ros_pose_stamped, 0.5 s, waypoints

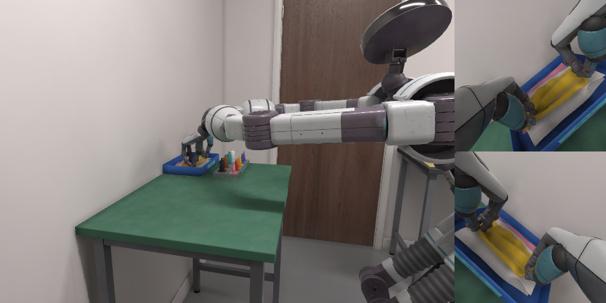R 947 -415 53, 3 1 -100, 98 18 4, 0, tips 19 46 154, 27 58 153, 6 61 155. L 945 -238 50, 4 0 -100, -99 17 -4, 0, tips 22 -50 154, 32 -66 156, 6 -63 154. Base. Camera 428 1098 413, 24 -95 -21, -97 -25 0
right_pose: {position: {x: 0.9470, y: -0.4149, z: 0.0526}, orientation: {x: 0.641, y: 0.768, z: 0.015, w: 0.010}}
right_gripper: {position: 0.0000}
right_thumb: {thumb_x: 0.0191, thumb_y: 0.0455, thumb_z: 0.1542}
right_index: {index_x: 0.0267, index_y: 0.0581, index_z: 0.1530}
right_middle: {middle_x: 0.0059, middle_y: 0.0607, middle_z: 0.1548}
left_pose: {position: {x: 0.9452, y: -0.2375, z: 0.0498}, orientation: {x: -0.645, y: 0.764, z: -0.012, w: 0.015}}
left_gripper: {position: 0.0000}
left_thumb: {thumb_x: 0.0220, thumb_y: -0.0501, thumb_z: 0.1541}
left_index: {index_x: 0.0323, index_y: -0.0662, index_z: 0.1557}
left_middle: {middle_x: 0.0057, middle_y: -0.0628, middle_z: 0.1538}
base: {forward: 0.0000, left: 0.0000, turn_left: 0.000}

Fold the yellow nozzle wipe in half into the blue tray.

right_pose: {position: {x: 0.9402, y: -0.4158, z: 0.0525}, orientation: {x: 0.641, y: 0.768, z: 0.011, w: 0.005}}
right_thumb: {thumb_x: 0.0244, thumb_y: 0.0741, thumb_z: 0.1436}
right_index: {index_x: 0.0290, index_y: 0.0443, index_z: 0.1474}
right_middle: {middle_x: 0.0068, middle_y: 0.0534, middle_z: 0.1511}
left_pose: {position: {x: 0.9381, y: -0.2366, z: 0.0508}, orientation: {x: -0.645, y: 0.764, z: -0.007, w: 0.009}}
left_gripper: {position: 0.0004}
left_thumb: {thumb_x: 0.0240, thumb_y: -0.0775, thumb_z: 0.1432}
left_index: {index_x: 0.0290, index_y: -0.0463, index_z: 0.1473}
left_middle: {middle_x: 0.0063, middle_y: -0.0564, middle_z: 0.1504}
base: {forward: 0.0001, left: 0.0000, turn_left: 0.000}
